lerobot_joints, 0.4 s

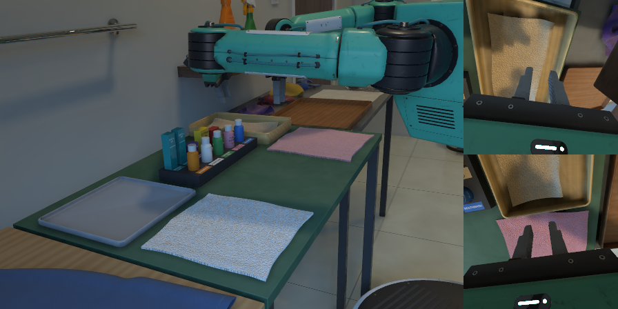R joints 98 4 -95 81 -81 85 -129, 580 102 876, -1 4 -100, 41 -91 -4, 26. L joints 95 34 -95 71 106 -69 58, 760 186 874, 16 -35 -92, 38 -84 38, 26. Torso joints 491. Base. Camera -416 1019 1173, 77 -55 -33, -60 -80 -6
{"right_j1.pos": 97.9, "right_j2.pos": 4.3, "right_j3.pos": -95.0, "right_j4.pos": 80.7, "right_j5.pos": -80.7, "right_j6.pos": 84.8, "right_j7.pos": -128.8, "right_grip.pos": 24, "left_j1.pos": 94.6, "left_j2.pos": 34.3, "left_j3.pos": -95.4, "left_j4.pos": 70.6, "left_j5.pos": 105.8, "left_j6.pos": -68.8, "left_j7.pos": 58.3, "left_grip.pos": 24, "t1.pos": 490.9, "forward.pos": 0.0, "left.pos": 0.0, "turn_left.pos": 0.0}

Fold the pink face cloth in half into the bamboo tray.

{"right_j1.pos": 99.2, "right_j2.pos": 4.1, "right_j3.pos": -95.2, "right_j4.pos": 82.8, "right_j5.pos": -80.7, "right_j6.pos": 86.1, "right_j7.pos": -126.5, "right_grip.pos": 24, "left_j1.pos": 96.2, "left_j2.pos": 34.3, "left_j3.pos": -96.1, "left_j4.pos": 72.6, "left_j5.pos": 105.0, "left_j6.pos": -71.4, "left_j7.pos": 60.3, "left_grip.pos": 24, "t1.pos": 491.3, "forward.pos": 0.0, "left.pos": -0.1, "turn_left.pos": 0.0}
